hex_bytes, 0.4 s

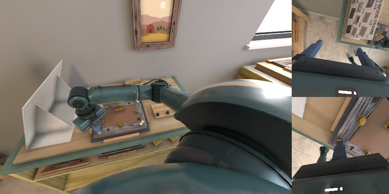R -230 462 281, -1 100 1, 52 0 85, 0. L -581 109 138, -7 94 34, 98 1 20, 110. Base. Head -45 42. Camera 523, 0 67 74, 100 0 0

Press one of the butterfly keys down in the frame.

81E7EE6BC8067FF81CFFF800800800800800800000800800800800800
